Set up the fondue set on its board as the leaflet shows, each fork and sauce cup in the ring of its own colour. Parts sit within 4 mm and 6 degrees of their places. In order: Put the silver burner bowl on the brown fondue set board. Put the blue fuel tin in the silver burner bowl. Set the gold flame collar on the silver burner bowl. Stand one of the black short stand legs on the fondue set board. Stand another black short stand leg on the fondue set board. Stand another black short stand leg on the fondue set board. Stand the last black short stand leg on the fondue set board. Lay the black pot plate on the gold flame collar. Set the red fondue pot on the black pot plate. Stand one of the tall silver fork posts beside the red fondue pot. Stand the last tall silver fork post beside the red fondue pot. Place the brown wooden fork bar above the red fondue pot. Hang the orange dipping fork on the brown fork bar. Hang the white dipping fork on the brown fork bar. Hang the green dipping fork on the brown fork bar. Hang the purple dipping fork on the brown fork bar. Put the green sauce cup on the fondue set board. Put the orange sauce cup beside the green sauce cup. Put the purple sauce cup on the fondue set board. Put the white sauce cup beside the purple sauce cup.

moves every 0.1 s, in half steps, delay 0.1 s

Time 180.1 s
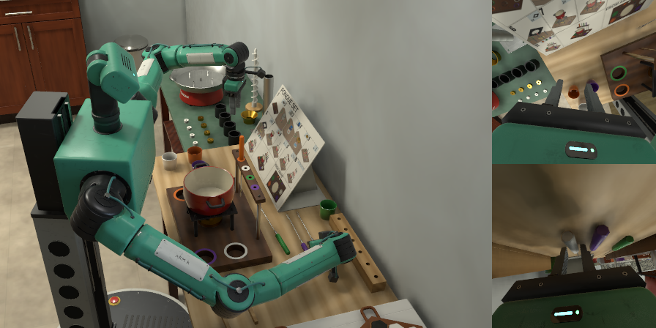C535 R568822592479565573404501472025e501781502 L500762705500600500471500404044e424736752

R499500497
R499498497498500499475
hold
hold
R498496499
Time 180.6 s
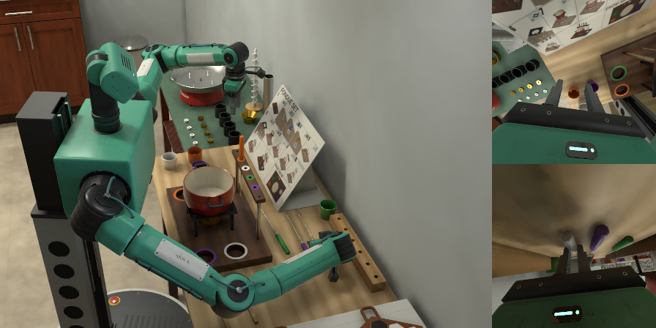C535 R568822592479565573404501472013e501780502 L500762705500600500471500404044e424736752

hold
hold
R497498498
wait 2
R498482499501502503500
R497462498498506506500
R493434500493518519500
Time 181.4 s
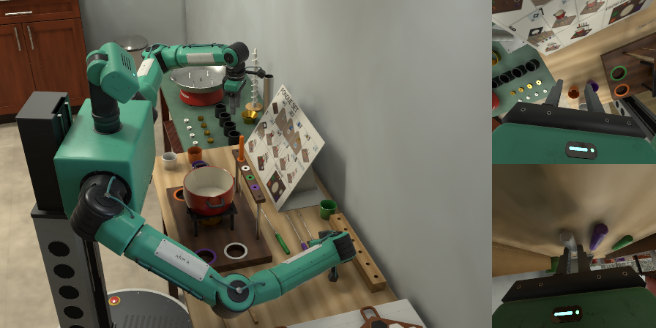C535 R568820592479565573404500472013e501780501 L500762705500600500471500404044e424736752

R486414503488532535500
R480404506485540543500
R473408509486542545500
R468414510486542545500
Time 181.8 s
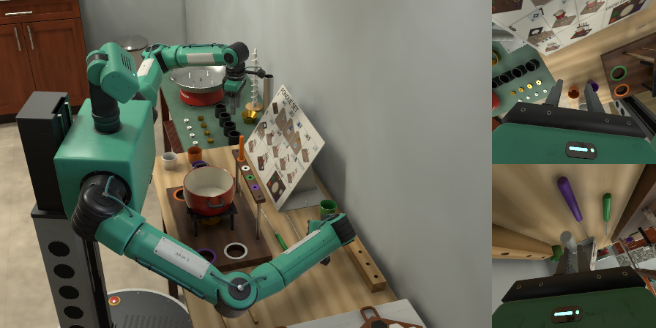C535 R566804593480567572403477494013e503773496 L500762705500600500471500404044e424736752

R465418511485544547500
R463420514485544547500
R460426515485544547500
R456428517483544546500
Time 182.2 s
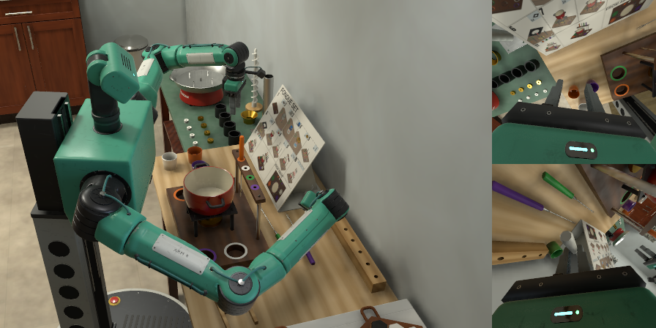C535 R559786596481568571420448529013e505763491 L500762705500600500471500404044e424736752

R456430517484544544500
R454432516486544545500
R453434518486546545500
R453434518483546546500
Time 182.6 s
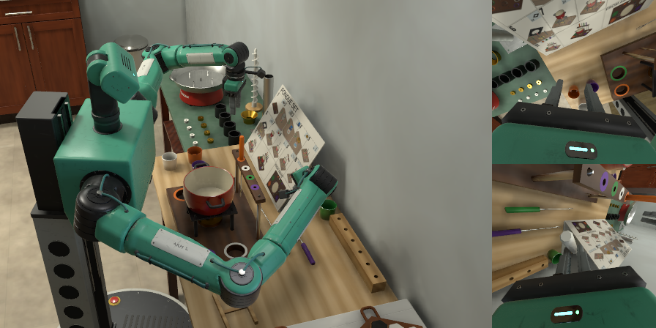C535 R549771600482570569456431558013e506754489 L500762705500600500471500404044e424736752

R452434517483544546500
R453436518485544543500
R453436518485546543500
R453436518485548543500
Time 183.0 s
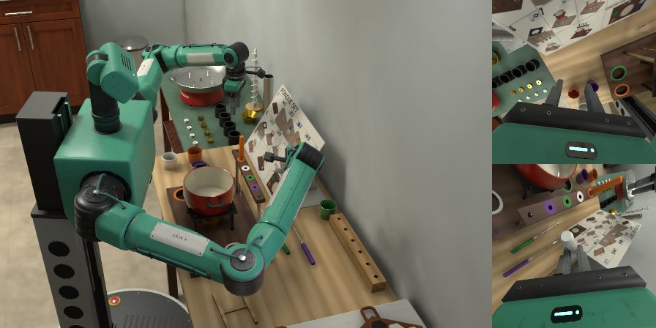C535 R540757605482572567502432574013e508742489 L500762705500600500471500404044e424736752

R452436520485548543500
R452436520486548541500
R453436518486548541500
R452434517485548543500
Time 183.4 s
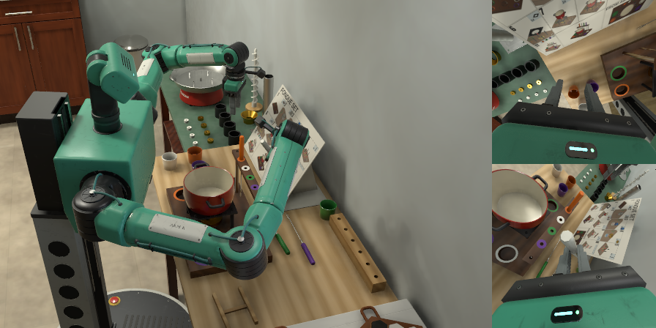C535 R530743609483574565548448571013e508729490 L500762705500600500471500404044e424736752

R453436518485548543500
R453436518486548541500
R454442516486546541500
R465462511489538533500
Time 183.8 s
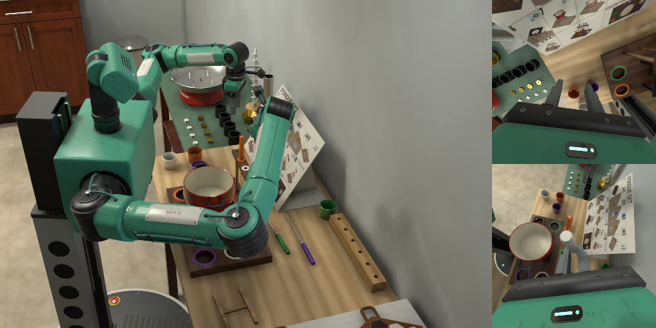C535 R520729614484575564583476550013e507713492 L500762705500600500471500404044e424736752

R477482507491530525500
R487498501495518516500
R494506498497510508500
hold
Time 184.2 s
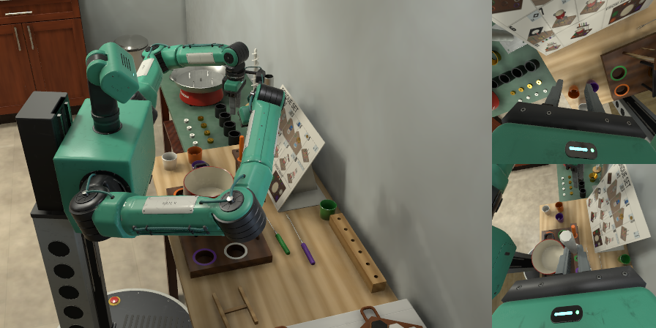C535 R515724616483576562595496530013e505706494 L500762705500600500471500404044e424736752

hold
R497498498500500500500
hold
hold
hold
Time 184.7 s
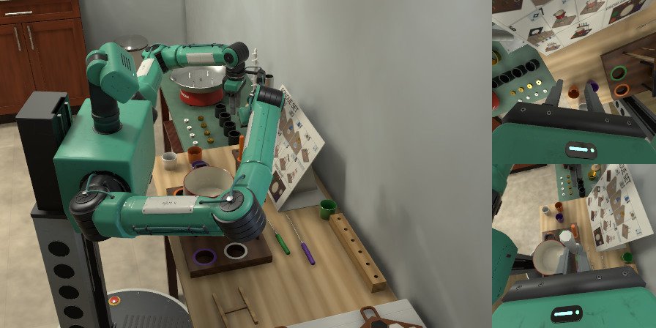C535 R515725616483576562596498528013e505706494 L500762705500600500471500404044e424736752

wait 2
R495498508
R492500521
R487500536
R485502547
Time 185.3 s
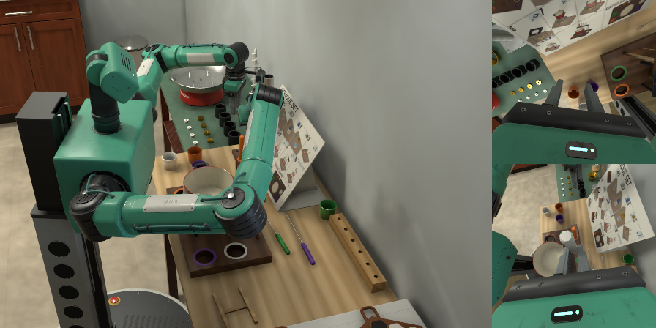C535 R514725619483576562596498529013e506705496 L500762705500600500471500404044e424736752

R485504543
R488506530
R491506514500500500500
R496506502
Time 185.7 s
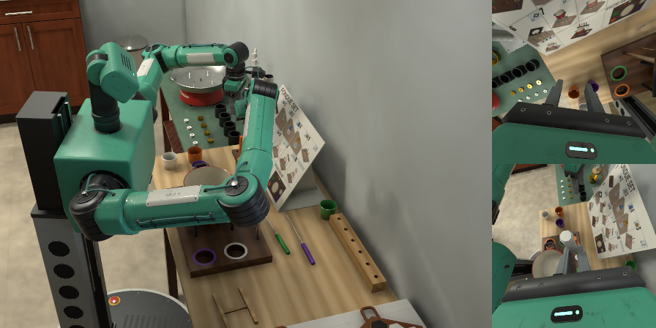C535 R511727628483577562596498529013e508703503 L500762705500600500471500404044e424736752

R497504498
hold
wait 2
R498500496
R498506496
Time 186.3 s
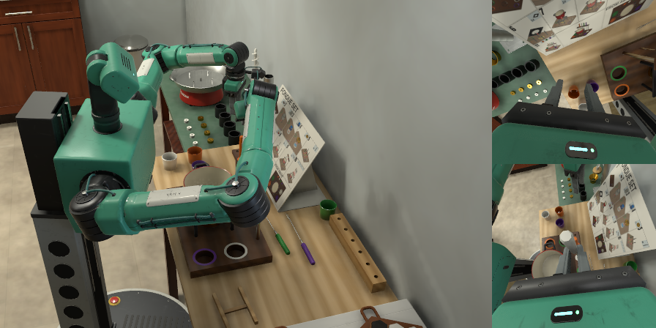C535 R511728628483577562596498529013e508704504 L500762705500600500471500404044e424736752

R498510499
R498510499
R497508498
R497508498
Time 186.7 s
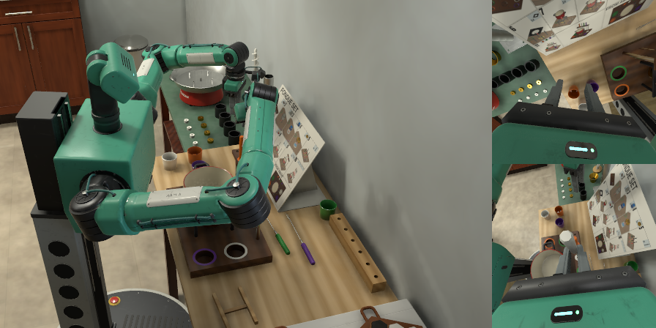C535 R511730628483577562596498529013e508705504 L500762705500600500471500404044e424736752

R497510498
R499510497
hold
R497500498
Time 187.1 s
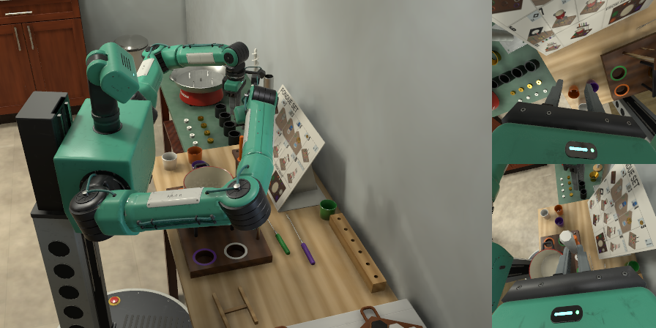C535 R511732628483577562596498529013e508706504 L500762705500600500471500404044e424736752

R497498498
hold
hold
R497510498
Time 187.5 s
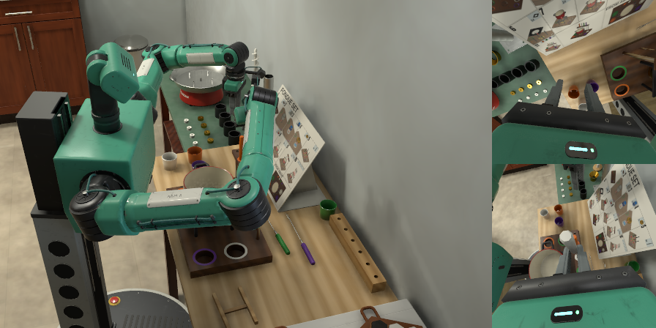C535 R511732628483577562596498529013e508706503 L500762705500600500471500404044e424736752

R497528498
R499550497
R499568497
R499578497
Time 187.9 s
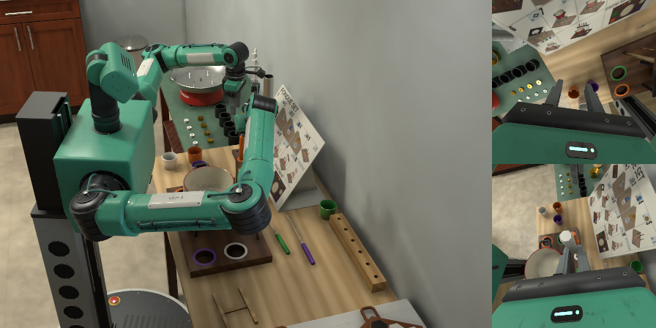C535 R511741628483577562596498529013e509709503 L500762705500600500471500404044e424736752

R498580499
R497578498
R497578498
R499566497
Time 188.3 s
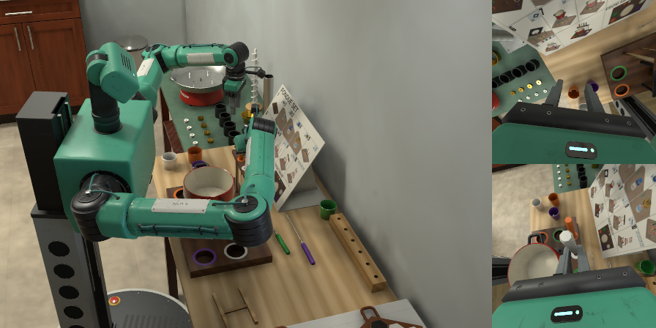C535 R511759628483577562596498529013e511717502 L500762705500600500471500404044e424736752

R499550497
R499532497
R498516499
R497506498
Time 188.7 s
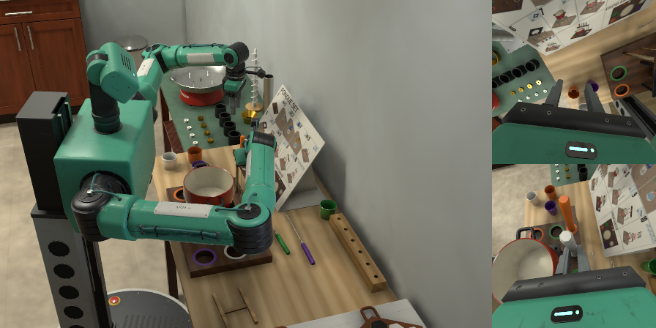C535 R512769628483577562596498529013e512723502 L500762705500600500471500404044e424736752

hold
hold
R498498499500500500515
hold
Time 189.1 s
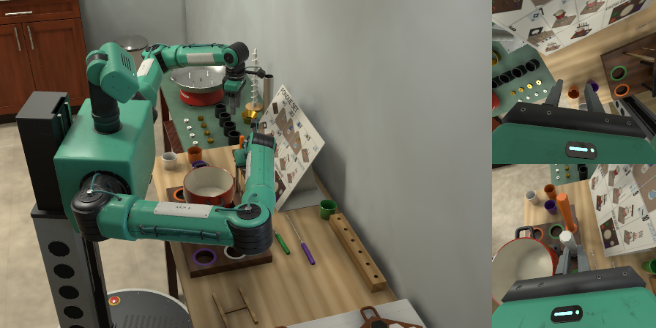C535 R512769628483577562596498529015e512723502 L500762705500600500471500404044e424736752

hold
hold
R498496496
R500486488
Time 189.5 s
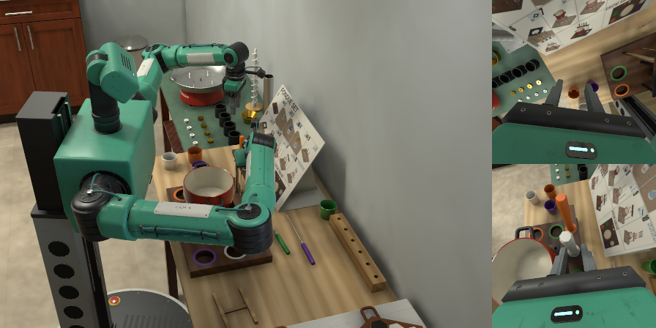C535 R512769628483577562596498529028e512723502 L500762705500600500471500404044e424736752

R504474479501498498497
R510464473505486489500
R512460474509470475500
R515470476511458467500
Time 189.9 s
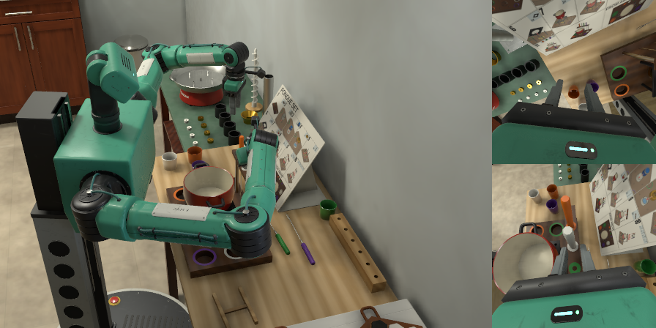C535 R513763624483576562593492536025e511722499 L500762705500600500471500404044e424736752

R516484479515452462500
R517492480514450459500
R517494480514450459500
R516494482515450457500
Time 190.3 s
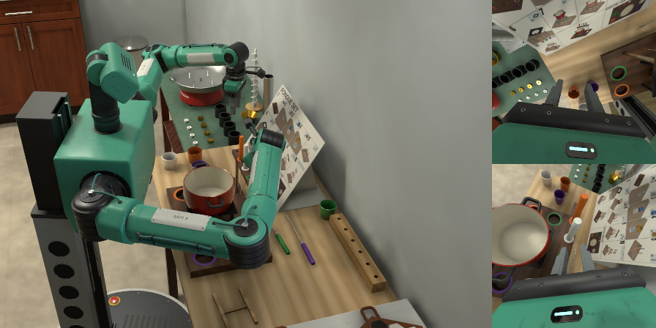C535 R517760620482576563568463563025e510727495 L500762705500600500471500404044e424736752

R516496482515450457500
R517496480514448459500
R518496478514448459500
R517496480516450460500
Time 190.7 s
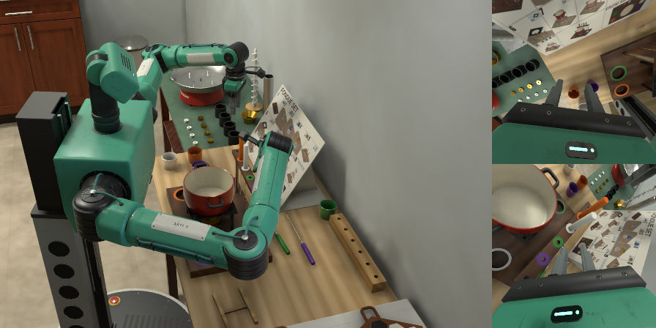C535 R522760616481575564525441577025e510734493 L500762705500600500471500404044e424736752

R516496479516450460500
R516496479515450457500
R516496482516450456500
R516498482515452457500
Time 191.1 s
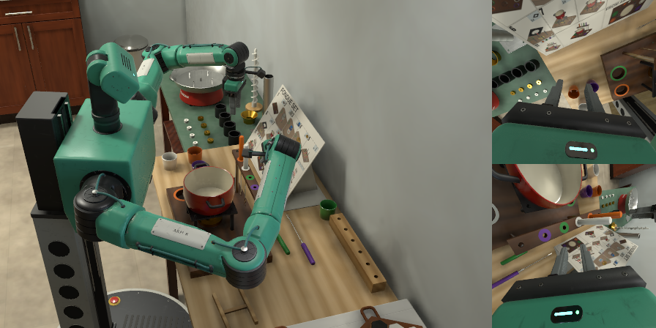C535 R526759612479574564476433570025e509740491 L500762705500600500471500404044e424736752

R517500480517452458500
R517506480518452457500
R516510479518452457500
R517516480517452458500
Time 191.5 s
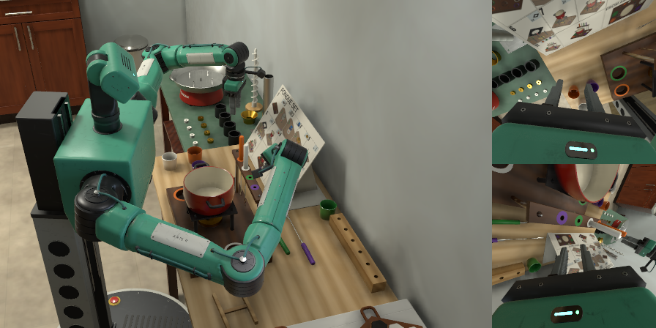C535 R530760608479573565434440545025e508745490 L500762705500600500471500404044e424736752

R517522480518450457500
R516532482518452457500
R517542480518452457500
R517558480515452457500
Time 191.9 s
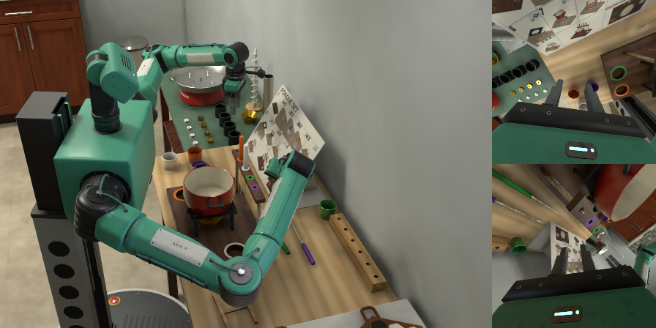C535 R534767604477571566408463509025e506753488 L500762705500600500471500404044e424736752

R517576480515454457500
R512592484515460465500
R511600486511468471500
R506604490508478479500
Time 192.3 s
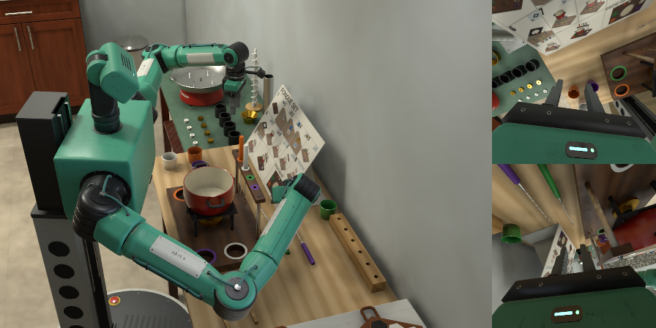C535 R538785600476571566404490475025e503765487 L500762705500600500471500404044e424736752

R504604493506486487500
R502586497503492492500e486534503
R499564497500496496500
R499538497
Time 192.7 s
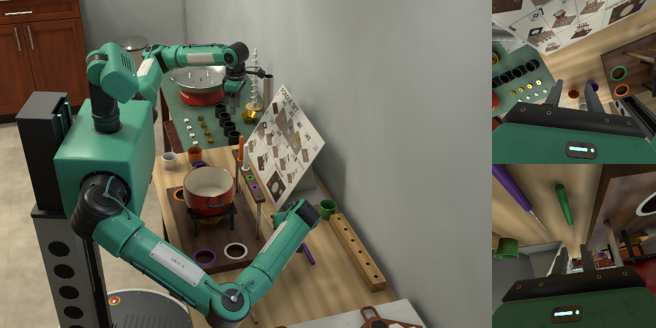C535 R539805599475571566406500465025e499775488 L500762705500600500471500404044e424736752

R498522499
R498508499
hold
hold
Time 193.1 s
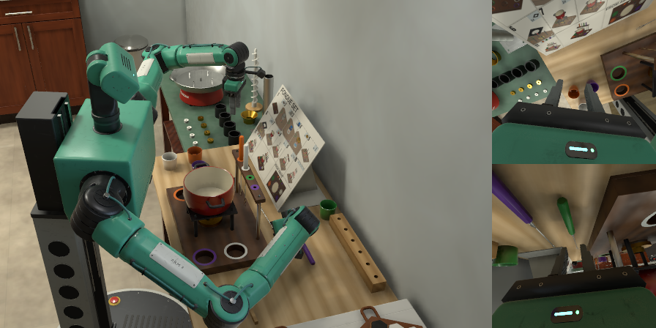C535 R539810599475571566406500465025e497777488 L500762705500600500471500404044e424736752

hold
hold
R498496499
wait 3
R499514502
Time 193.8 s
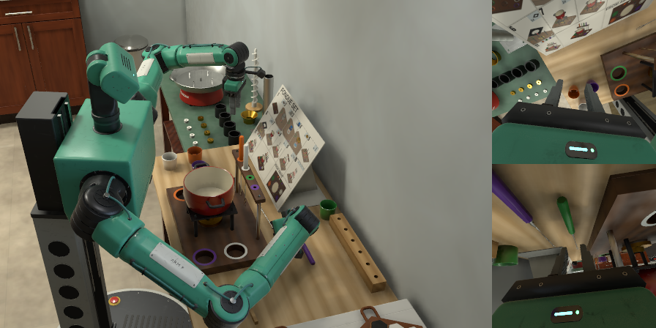C535 R539810599475571566406500465025e498777488 L500762705500600500471500404044e424736752

R498532503501500498500
R496546502
R497550501
R497538501
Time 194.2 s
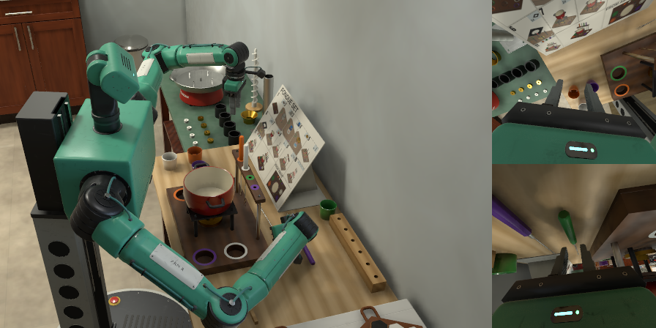C535 R539818600476571566406501465025e496780489 L500762705500600500471500404044e424736752

R498520499
R499506497
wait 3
R498502499
R498504499
R498506499
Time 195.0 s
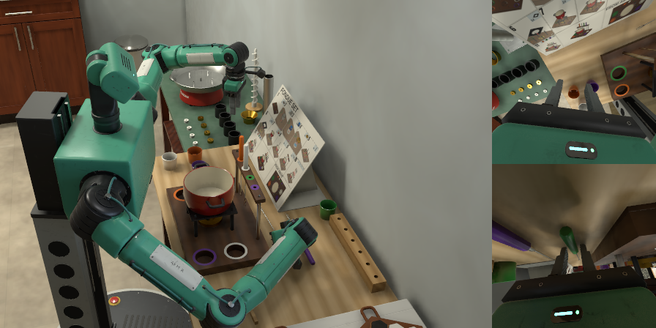C535 R539822600476571566406501465025e495783490 L500762705500600500471500404044e424736752

hold
hold
R498500499
R498498499500500500475
R498496499
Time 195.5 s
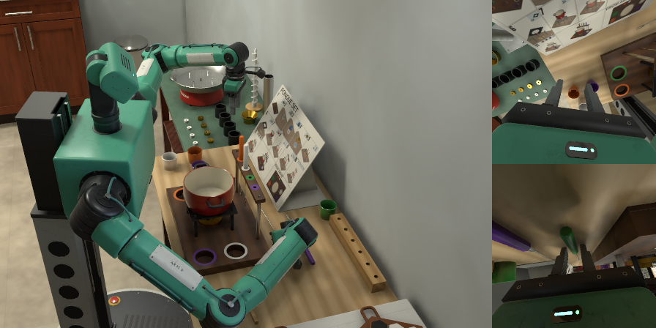C535 R539822600475571566406500465025e495783490 L500762705500600500471500404044e424736752

hold
hold
hold
hold
R499482494499502502500
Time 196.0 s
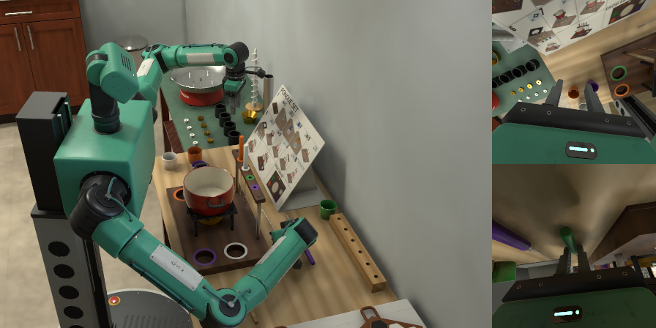C535 R539822600475571566406500465013e495783490 L500762705500600500471500404044e424736752

R499464490497508505500
R498440480493522519500
R498422470488536535500
R497412467486544541500
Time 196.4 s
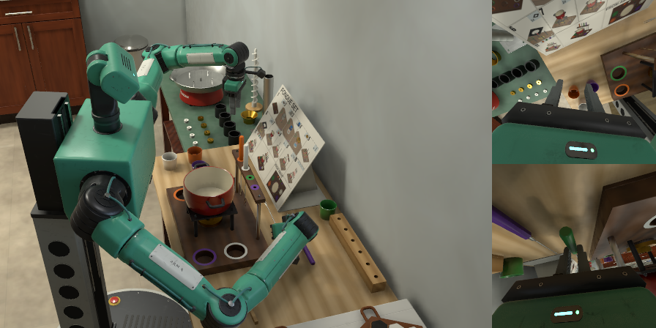C535 R539812597476571566403489477013e496779487 L500762705500600500471500404044e424736752

R494414472487546544500
R492418479486546545500
R492420486484546544500
R490420489485546543500
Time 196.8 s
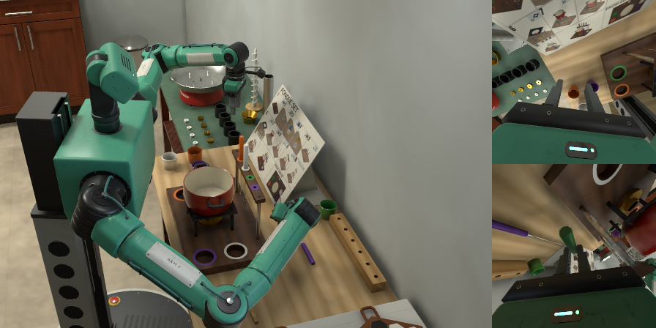C535 R538794592477571567410458514013e497769480 L500762705500600500471500404044e424736752

R489424491485546543500
R490424494486546545500
R489426495486546545500
R487428499484548544500
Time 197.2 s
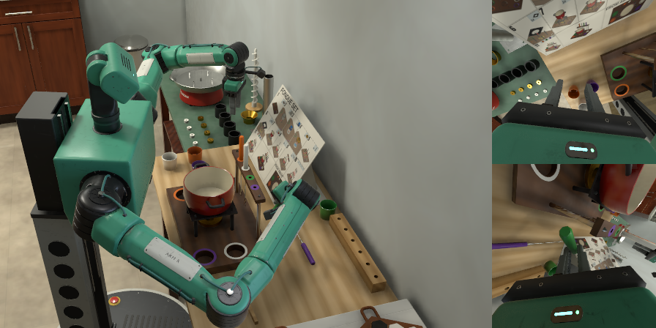C535 R536777591477570567439436547013e499759477 L500762705500600500471500404044e424736752

R486430500485548543500
R486430503487546544500
R486430503486546545500
R485432505486548545500
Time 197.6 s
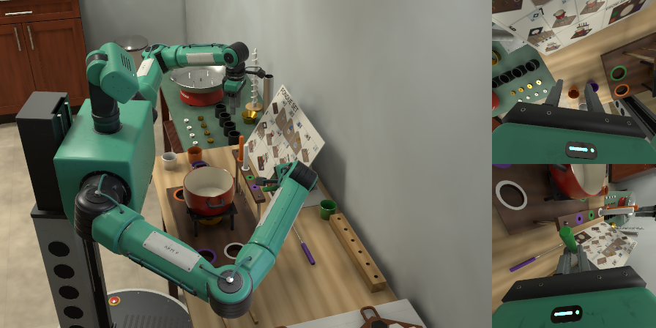C535 R534762591479571568483429569013e501748476 L500762705500600500471500404044e424736752

R485434505487548544500
R485432505487548544500
R487432506487546544500
R486432508487546544500
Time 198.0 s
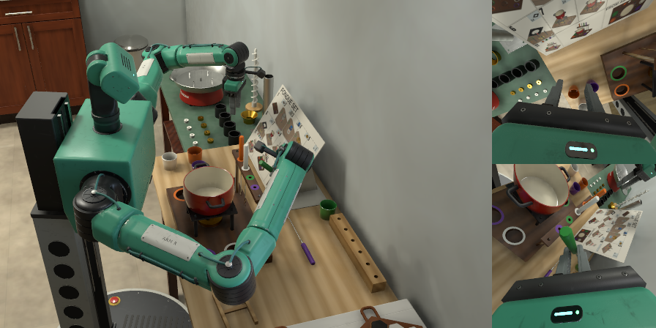C535 R531747593480571568531439573013e502736476 L500762705500600500471500404044e424736752

R484432507487548544500
R484434507487548544500
R481436507487546544500
R477444509487546544500
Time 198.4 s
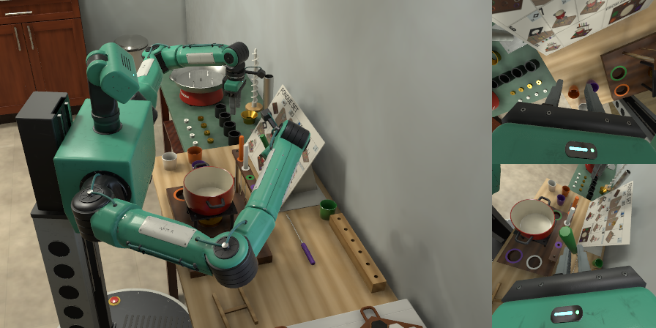C535 R528733595481571568572463558013e502724477 L500762705500600500471500404044e424736752

R472454511488546542500e491442506
R468470510489538536500
R468486510493528526500
R474498507497518517500
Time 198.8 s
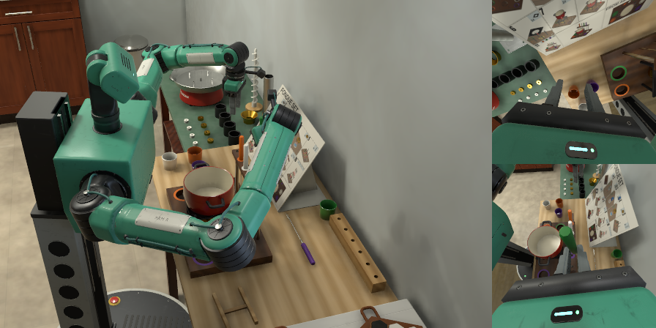C535 R522725598482571568594491534013e500712478 L500762705500600500471500404044e424736752

R483502504498510511500
R491500499
hold
hold
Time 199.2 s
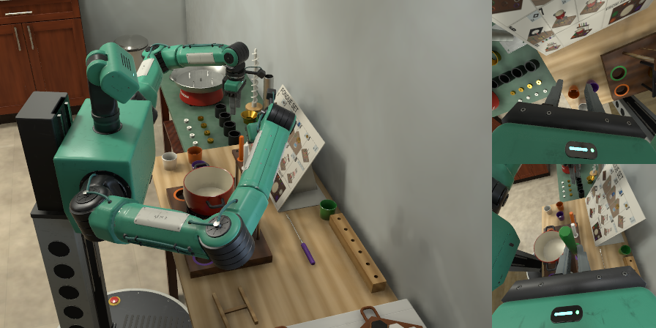C535 R520725599481571568596498528013e499710477 L500762705500600500471500404044e424736752

hold
hold
hold
R497500498
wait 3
R498498496500502500500
hold
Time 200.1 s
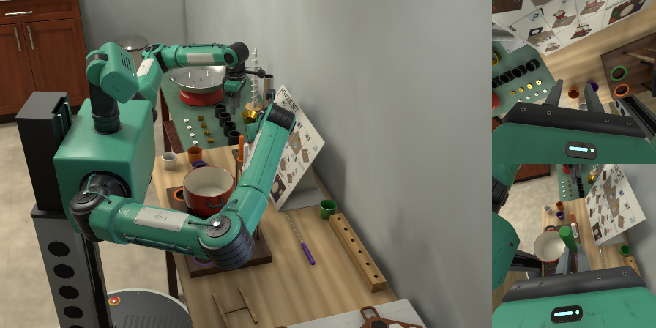C535 R520725599481571568596498528013e499710477 L500762705500600500471500404044e424736752

R498498499
hold
hold
hold
R493498512
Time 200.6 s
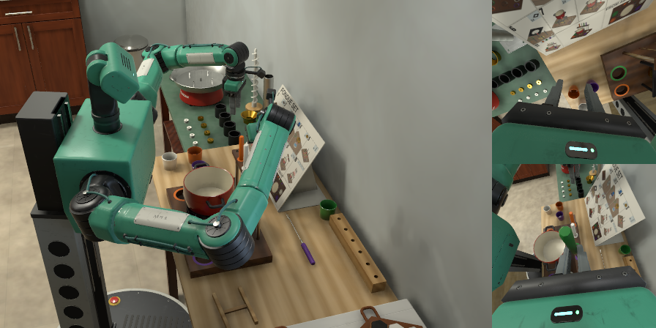C535 R520725599482571568596498527013e499709477 L500762705500600500471500404044e424736752

R487500528
R483500546
R480502558500498500500
R480504558
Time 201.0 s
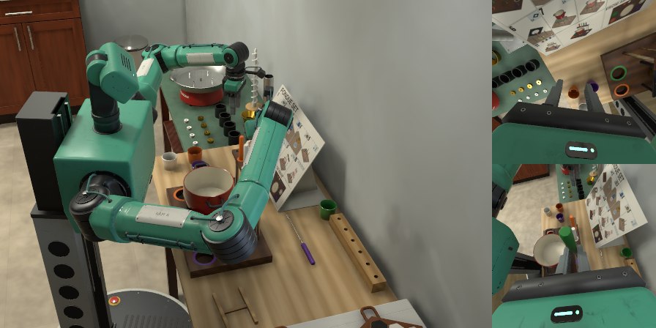C535 R518725605482571568596498527013e501708482 L500762705500600500471500404044e424736752

R483504546
R488506526
R495508508
hold
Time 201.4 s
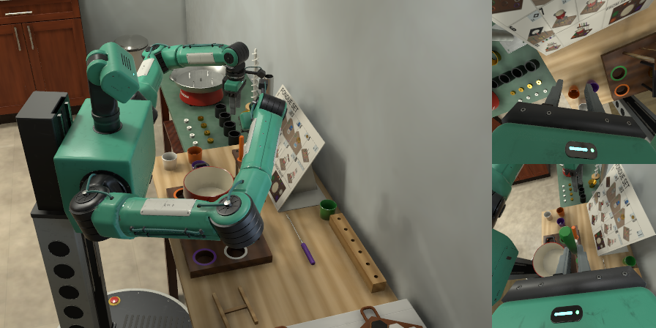C535 R515727616481571568596499528013e504706490 L500762705500600500471500404044e424736752

hold
hold
hold
R497504498
R498508496
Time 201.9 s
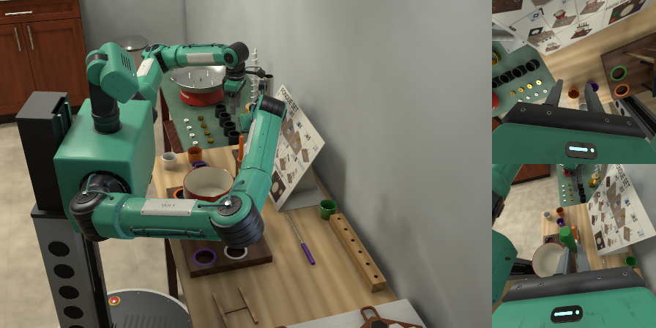C535 R515728616481571568596498528013e504706490 L500762705500600500471500404044e424736752

R499510497
R498510499
R497510498
R497510498
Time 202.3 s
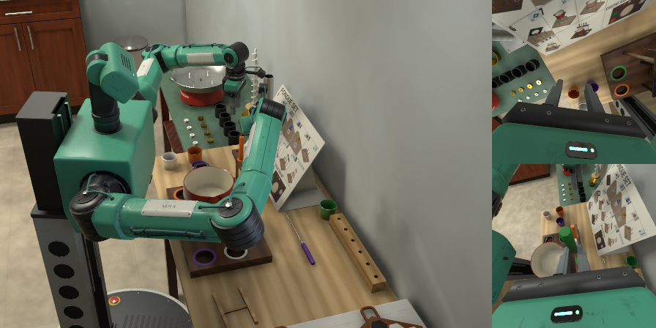C535 R515730616481571568596498528013e504707490 L500762705500600500471500404044e424736752

R498510496
R497508498
hold
hold
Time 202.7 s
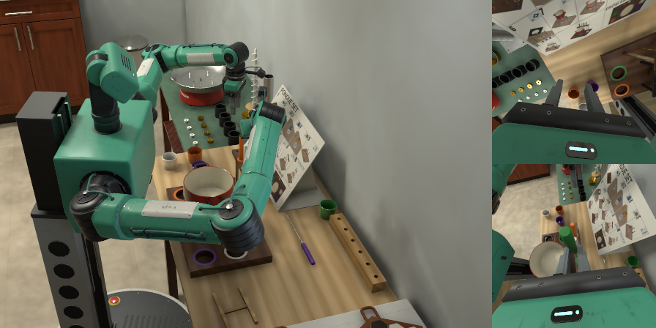C535 R515732616481571568596498528013e505709489 L500762705500600500471500404044e424736752

hold
R499512497
R499530497
R499552497
R498568499
